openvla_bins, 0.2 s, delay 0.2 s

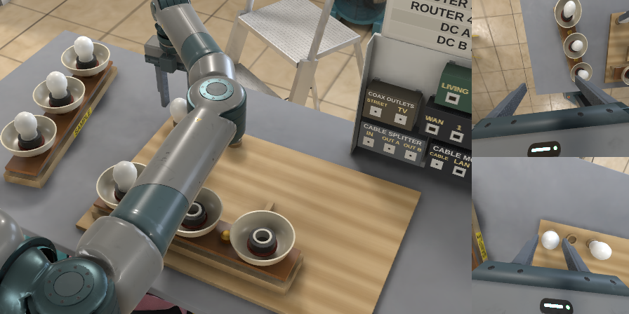R -133 -125 1535, 1 72 69, 93 26 -28, 62. L -587 -318 1355, 1 72 70, 90 29 -31, 128. Base. Camera 1917, -1 -72 -70

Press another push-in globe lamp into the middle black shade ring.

128 129 128 128 128 128 123 128 128 128 128 128 128 255 128 128 128
